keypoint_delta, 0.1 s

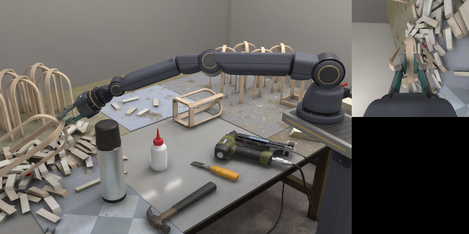R -380 523 1067, -85 53 3, 53 85 9, 17. Camera 736, -1 44 90, 100 1 0

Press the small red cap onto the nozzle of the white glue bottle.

R500500502508514502490486499
